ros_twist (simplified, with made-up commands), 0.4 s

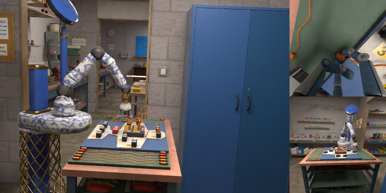R 374 321 46, -12 26 -96, 35 -89 -28, 33, tips 0 28 102, 19 11 147, -20 11 147. Base. Camera 1235 -1592 555, -34 93 -15, 93 35 4

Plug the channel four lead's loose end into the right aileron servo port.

twist: {linear: {x: -0.003, y: 0.002, z: -0.023}, angular: {x: 0.00, y: 0.00, z: 0.00}}
gripper: {position: 0.033}
thumb: {thumb_x: 0.000, thumb_y: 0.000, thumb_z: 0.000}
index: {index_x: 0.000, index_y: 0.000, index_z: 0.000}
middle: {middle_x: 0.000, middle_y: 0.000, middle_z: 0.000}
cmd_vel: {linear: {x: 0.000, y: 0.000}, angular: {z: 0.000}}
